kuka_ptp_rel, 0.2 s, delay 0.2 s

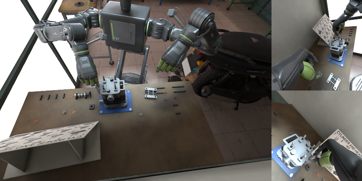R joints 98 25 -72 95 77 -80 35, 511 -9 1013, 1 -1 -100, 82 58 0, 0, tips 11 40 124, 19 54 125, 6 45 70, -10 42 62, -21 40 56. L joints 96 71 -52 109 105 -91 29, 404 273 1089, -8 -24 -97, -94 34 -1, 17, tips 15 -24 125, 15 -69 125, 6 -43 75, -10 -40 66, -21 -39 60. Torso joints 297. Base. Camera 822 247 1498, -54 -10 -83, -24 97 3

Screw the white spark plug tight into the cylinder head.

R: PTP_REL {A1 0.02, A2 0.02, A3 0.01, A4 0.07, A5 0.00, A6 -0.02, A7 0.05}
R: SET_thumb({thumb_x -4.9, thumb_y -20.3, thumb_z 6.8})
R: SET_index({index_x -2.6, index_y 19.2, index_z 7.3})
L: PTP_REL {A1 0.02, A2 0.04, A3 0.02, A4 0.05, A5 0.03, A6 -0.01, A7 0.03}
L: GRIP(17.2)
